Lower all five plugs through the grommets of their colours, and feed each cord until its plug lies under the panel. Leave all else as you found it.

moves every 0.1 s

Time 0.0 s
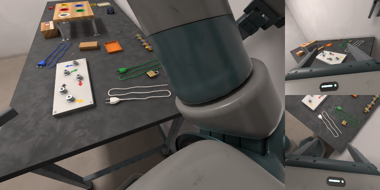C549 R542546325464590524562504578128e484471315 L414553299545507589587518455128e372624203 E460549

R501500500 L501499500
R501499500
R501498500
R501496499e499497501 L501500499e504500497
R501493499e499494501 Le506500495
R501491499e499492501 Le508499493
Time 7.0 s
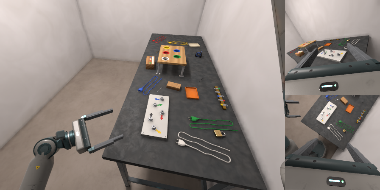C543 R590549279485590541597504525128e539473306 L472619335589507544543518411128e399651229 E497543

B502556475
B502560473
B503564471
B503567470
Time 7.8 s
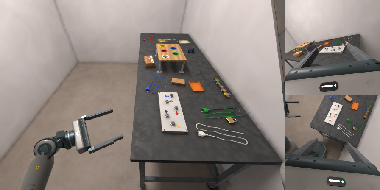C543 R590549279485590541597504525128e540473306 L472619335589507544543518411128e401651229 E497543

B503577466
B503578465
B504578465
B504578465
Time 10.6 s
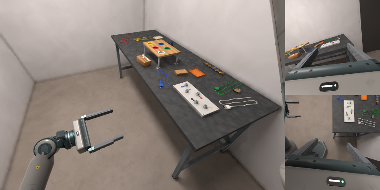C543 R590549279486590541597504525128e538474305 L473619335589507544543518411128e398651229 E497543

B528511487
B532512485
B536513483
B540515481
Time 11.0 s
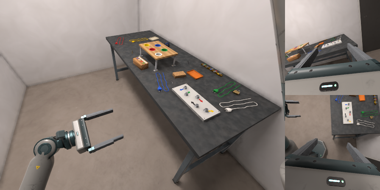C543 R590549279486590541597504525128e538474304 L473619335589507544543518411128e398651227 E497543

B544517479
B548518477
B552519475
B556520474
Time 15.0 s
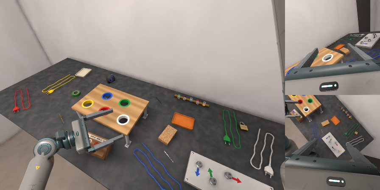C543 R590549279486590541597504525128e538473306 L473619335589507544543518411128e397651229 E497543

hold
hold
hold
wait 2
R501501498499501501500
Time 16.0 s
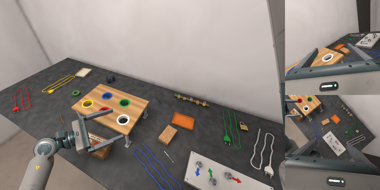C543 R590550278485592537597506523128e538475307 L473619335589507544543518411128e397651229 E497543

R501506491492503503500
R501506490490504503500
R501507488489505503500
R501507487487505503500
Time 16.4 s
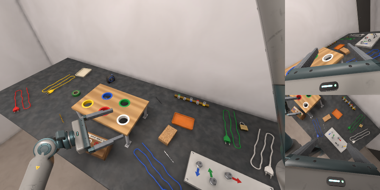C543 R590552275483595528598512518128e539479311 L473619335589507544543518411128e397651229 E497543

R500508485486506503500
R501507484485506504500
R501507483483507504500
R501506481482508504500
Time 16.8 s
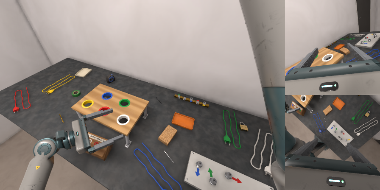C543 R590554270480597513598519508128e541485318 L473619335589507544543518411128e397651229 E497543

R501505480480509503500
R500503479479510503500
R501502478478510503500
R501500476477510502500
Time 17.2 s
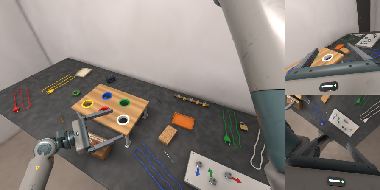C543 R590556264477597492597523493128e544495325 L473619335589507544543518411128e397651229 E497543

R501498476475511502500
R500495476474512501500
R500493476472512500500
R501490476471512500500
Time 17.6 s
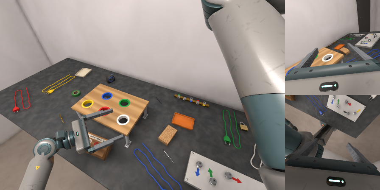C543 R590555256472590467594519473128e548509333 L473619335589507544543518411128e397651229 E497543

R501487477470512499500
R501483479469513498500e511553518
R501480481468513497500e510555516
R500477483466513496500e512558513
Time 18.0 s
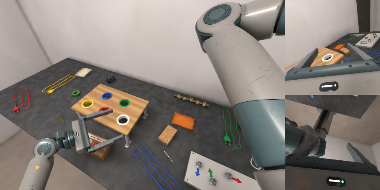C543 R590550249467574442589505455128e552526339 L472619334589507544543518411128e397651229 E497543

R500474486465512495500e512562511
R499471489464512495500e512564509
R499468493463512494500e513565506
R498465498462512493500e516566502
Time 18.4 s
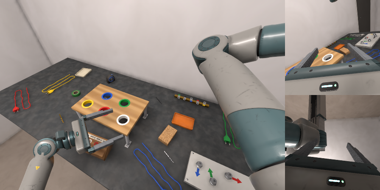C543 R589541245460548422581479446128e557546342 L473619334589507544543518411128e397651229 E497543

R498463504460511493500e516569498
R498462510459510492500e516569494
R498462517458510492500e515570491
R498463523457509491500e518569486
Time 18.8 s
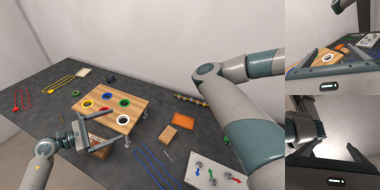C543 R589528248452512413571448453128e562569341 L472619334589507544543518411128e397651229 E497543

R499464530457508491500e517569483
R500467537456506491500e518569478
R501470544455505492500e518568474
R501475550455504492500e519567469
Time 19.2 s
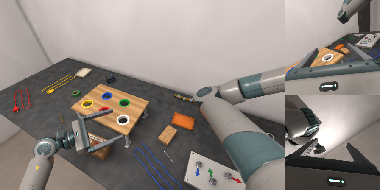C543 R589517260445474421562424481128e568591335 L472619334589507544543518411128e397651229 E497543

R502480555454504492500e520564466
R504487560454503492500e520562462
R505494564454502493500e520559459
R507502568454501494500e520557455
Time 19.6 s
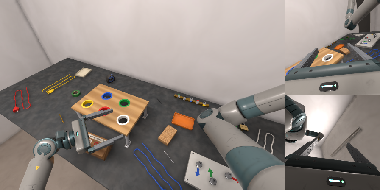C543 R590511280439443445555420522128e575612323 L472619334589507544543518411128e397651229 E497543

R508510570454501495500e520554452
R509518572453501496500e520551449
R511527572454500497500e521547446
R513535571454500498500e521543444
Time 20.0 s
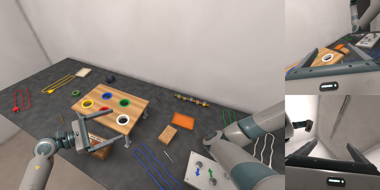C543 R593516304436426482552440561128e581629306 L472619334589507544543518411128e397651229 E497543

R514544568455500499500e521539442
R516552565455501499500e521535440
R518560561455501500500e521531439
R520566556456502501500e521527438
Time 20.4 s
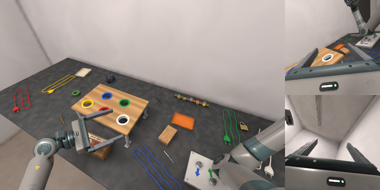C543 R599533327436426521551479583128e588642287 L472619335589507544543518411128e397651229 E497543

R521572551457502502500e520523438
R523577544458503503500e520519438
R524582538459504503500e519515438
R500499498500500500500
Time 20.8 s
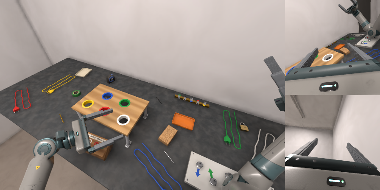C543 R604550339438436546553510585128e592647272 L473619335589507544543517411128e397651229 E497543

hold
hold
hold
hold
R502499498
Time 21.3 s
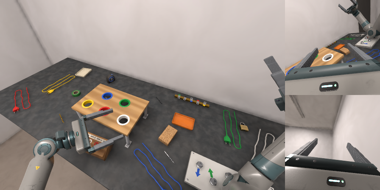C543 R605550339438437546552510585128e593647272 L473619334589507544543517411128e398651229 E497543

Re495499506
Re492498511
R501499498e488498515
Re491498512
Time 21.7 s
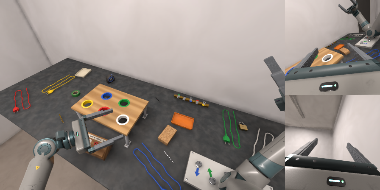C543 R605550340438436546553510584128e590647275 L472619335589507544543518411128e397651229 E497543

hold
hold
hold
hold
R500496499e500497500 L500496499e500497501
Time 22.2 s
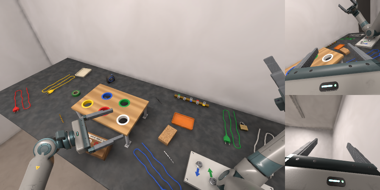C543 R604550340438436546552510585128e589646277 L472619335589507544543518411128e397651229 E497543

R499489499e500490500 L500489499e500490501
R499479499e500481501 L500479499e500481502
R499471498e501474502 L500471499e499475503
R500467498e502471502 L499467499e498472504
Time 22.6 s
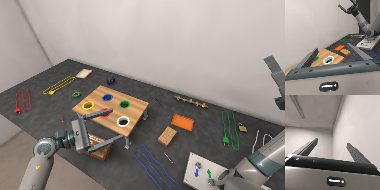C543 R604549340438436546552510585128e589646277 L473618335589507544543518411128e397651230 E497543

R500468498e502471501 L499468499e499472503
R500470499e501472501 L499470499e500472502
R499475499e498474500 L500475499e501473499
R499483499e496479499 L500483499e502478498
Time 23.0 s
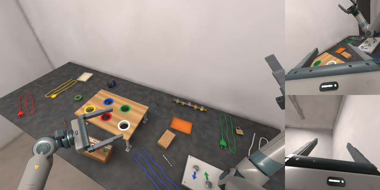C543 R604549340438436546552510585128e590646277 L472618335589507544543518411128e396651230 E497543

hold
hold
hold
hold
hold
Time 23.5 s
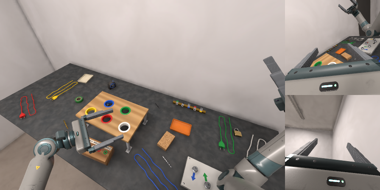C543 R604550340438436546552510585128e589646277 L473619335589507544543518411128e397651229 E497543

R500499498
R503503498499502499500
R507509497497503499493
R514520496493507497500
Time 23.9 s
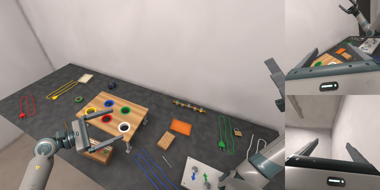C543 R606552339439438549554511583121e589647275 L473619335589507544543518411128e397651229 E497543

R520531495489510496493
R527540495486513494500
R531546494485515494493
R533549494484516493500e510508457
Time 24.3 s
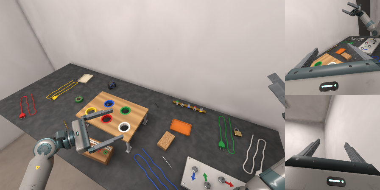C543 R615566338444450566567520572107e593650263 L472619335589507544543518411128e397651229 E497543

R533551494483516493494e507507458
R533552494483516493500
R534552494483516493493
R534552494483516493500
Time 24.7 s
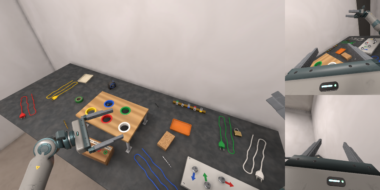C543 R626583336455469584580527553094e595652249 L472619335589507544543518411128e397651230 E497543

R534552494483516492493
R534552494483517492500e500502468
R534552495483517492493e498502471
R534552495483517493500e496502475
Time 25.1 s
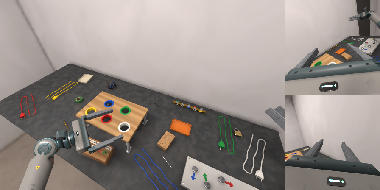C543 R638601335470490595591527531080e595653237 L472619335589507544543518411128e397651230 E497543

R534552495483517493493e496501476
R534552494483517493500e495501479
R534552494482517493494e495501482
R534552494482517493500e495501486
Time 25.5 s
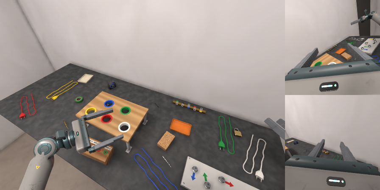C543 R649619333489511599597524508067e593653230 L472619335589507544543518411128e397651230 E497543

R534552494483517493493e494501489
R534552494483516493500e493502493
R535552494483517493493
R535552494483517493500
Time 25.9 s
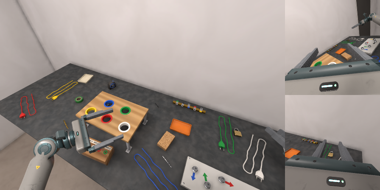C543 R661637331509530595598516485053e591654227 L472619335589507544543518411128e397651230 E497543

R535552495483517493494
R533552497483516493500
R531552499483515494500e491503517
R527551504484513496500e493503523
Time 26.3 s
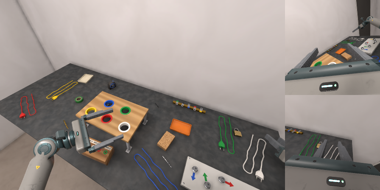C543 R672655330528547584594504466047e589655229 L472619335589507544543518411128e397651230 E497543

R523549510486510499500e496502528
R517542514489507501500
R511534515491505502497
R506522510494503502497
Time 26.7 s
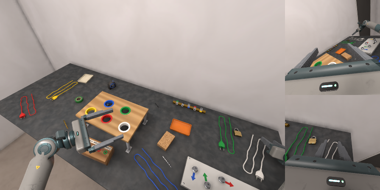C543 R678669335534557575591500458044e588655237 L472619335589507544543518411128e397651230 E497543

R503512506
hold
hold
hold
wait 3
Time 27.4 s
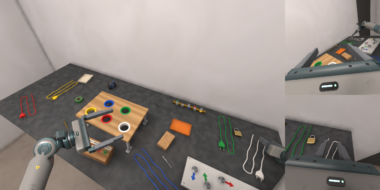C543 R679671336534559573591500458044e589655240 L472619335589507544543518411128e397651230 E497543

hold
R500498498
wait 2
R500504501500500500495
R501511505500500500483
R501521509
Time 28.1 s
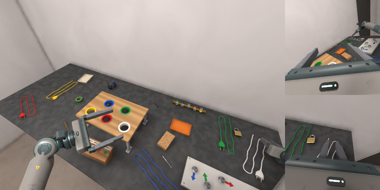C543 R679673336534559573591500458027e589655240 L472619335589507544543518411128e397651230 E497543

R502528511500500499497
R502530509
R501527506
R500521502
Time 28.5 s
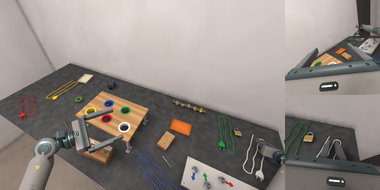C543 R680682340535559573591500458024e588655241 L472619335589507544543518411128e397651230 E497543

R500515500e496500504
R500509499e497500504
hold
hold
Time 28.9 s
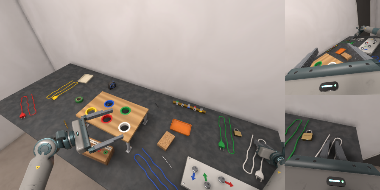C543 R680686340535558574591500458024e588655242 L473619335589507544543518411128e397651230 E497543

hold
hold
R500501499
R500500499499500501476
hold
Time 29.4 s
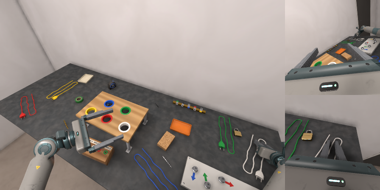C543 R680686340534558574591500458007e588655242 L473619335589507544543518411128e397651230 E497543

hold
hold
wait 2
R500497499 L496504498499500501500
R499494498 L491510496497501502500
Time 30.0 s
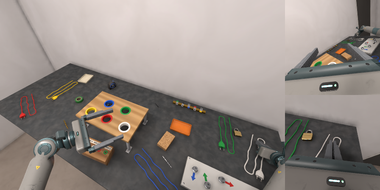C543 R680686340534559573591500458004e588655242 L472620335589507544543517411128e397651230 E497543

R498489497 L481521493494501505500
R497483495 L472531491491502507500
R496477494 L464541488488503510500
R494471492 L459547487487503511500
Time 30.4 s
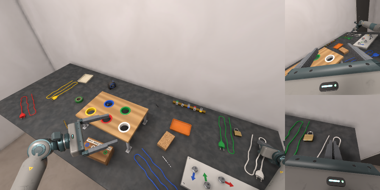C543 R679681339534559573591500457004e588655241 L464629333589517542540512409128e389647227 E497543

R493465489 L458549486486503512500
R491460486e500501493 L459548487487503511500e471482493
R490454483501499500500e502500491 L465541489488503510500e477485497
R488450480501498500500e504499490 L472532491491502508500
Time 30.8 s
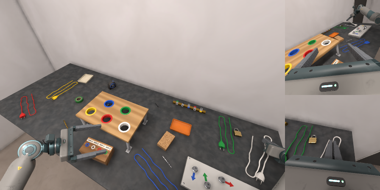C543 R677669335534559573591500458004e588655239 L451645329587534534535503407128e379641224 E497543

R486446477 L482520494494501506500
R485443475500497499500 L491510496
R484442474500497500500 L497504497
R484441474501496500500
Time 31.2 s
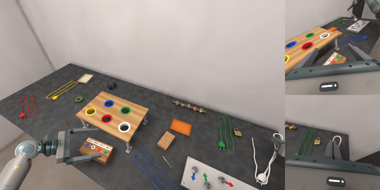C543 R672650327533558574592499460004e591654234 L447650327586540532534500406128e376639224 E497543

R485441475501495500500e525491488
R486440477501493500500e530489491
R487439481501492500500e536485495
R487438484502491500500e541482497
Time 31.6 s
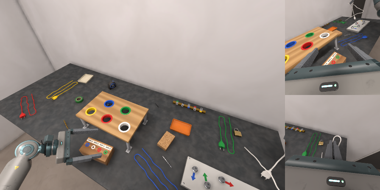C543 R667631320529557577594499465004e600651230 L447650327586541532534500406128e376639224 E497543

R487438488502490500500e545479501
R487437492502489500500e549474502
R486437497502488500500e556466493
R485436501502487499500e561457483
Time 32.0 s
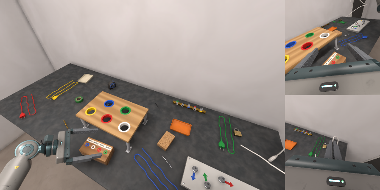C543 R662610317520556581597500476004e615643229 L446650327586541532534500406128e376639224 E497543

R483437505502485500500e561452483
R481437507502485500500e555453496
R479440509502485500500e549452500
R478444510502486500500e544453500
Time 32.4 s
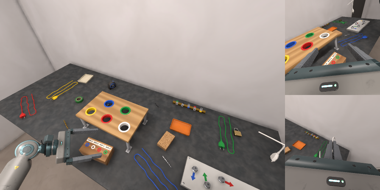C543 R656590320506554584600500493004e634627226 L446650328586541532534500406128e376639224 E497543

R478449510502487500500e538457503
R479455508502488500500
R481461507502489500500
R483467507501491500500
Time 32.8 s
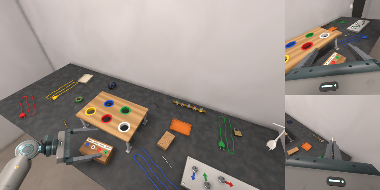C543 R650574323494553585600499507004e646613228 L446650328586541532534500406128e376639224 E497543

R486474505501493500500
R489479504501494500500
R493485501
R495490500
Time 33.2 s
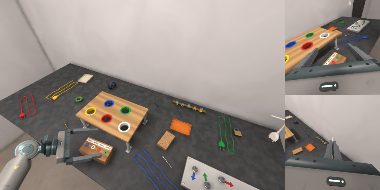C543 R646566325488552585599499515004e650607231 L446650327586541532534500406128e376639224 E497543

R497495499500499500500
R498497499
hold
hold
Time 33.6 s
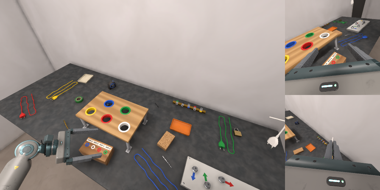C543 R645565325487552584599500515004e651606231 L446650327586541532534500406128e376639224 E497543

hold
hold
L499499499
hold
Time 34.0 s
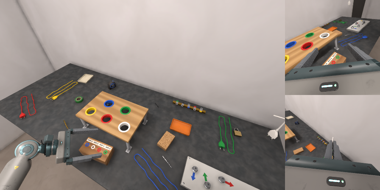C543 R645565325487552584599500515004e651606231 L446650327586541532534500406128e376639224 E497543

L499499498
hold
hold
L499499499
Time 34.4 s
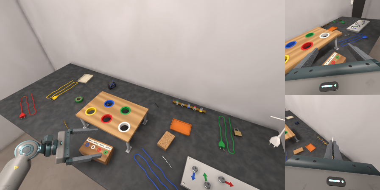C543 R645565325487552584599500515004e651606231 L446650327586541532534500406128e376638223 E497543

hold
hold
hold
hold
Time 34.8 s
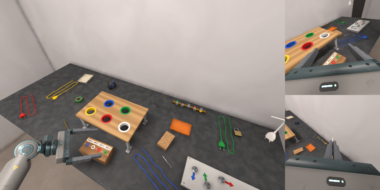C543 R645565325487552584599500515004e651606231 L446650327586541532534500406128e375638224 E497543

hold
hold
hold
hold
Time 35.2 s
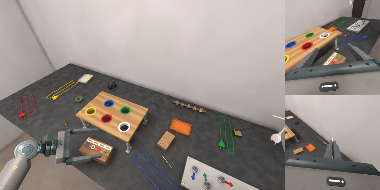C543 R645565325487552584599500515004e651606231 L446650327586541532534500406128e375638224 E497543

hold
hold
hold
hold
